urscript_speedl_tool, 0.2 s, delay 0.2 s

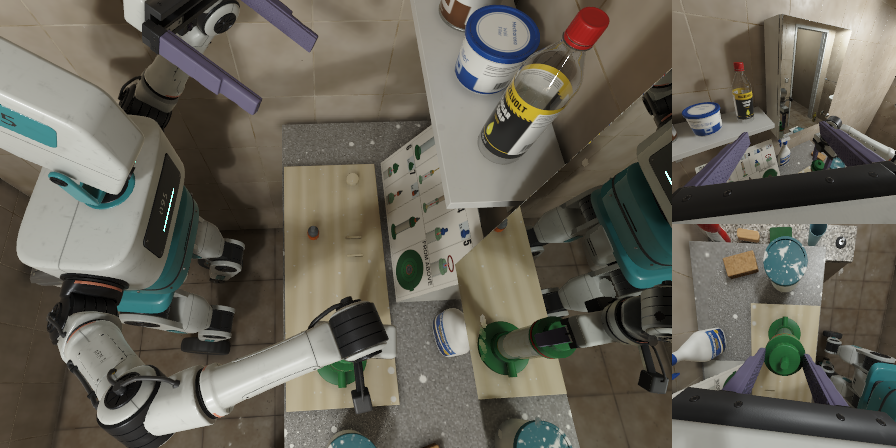R 46 772 63, 0 100 0, -100 0 5, 68. L -55 379 357, 82 32 -47, -43 -19 -88, 128. Base. Camera 1048, 3 93 37, 100 -3 0

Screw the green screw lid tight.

speedl(in_tool([0.000, 0.000, 0.000, 0.00, 0.00, -1.96]), a=5) # right
rq_move(120) # right
speedl(in_tool([0.000, 0.000, 0.000, 0.00, 0.00, 0.00]), a=5) # left
rq_move(0) # left
set_base([0.000, 0.000, 0.00])
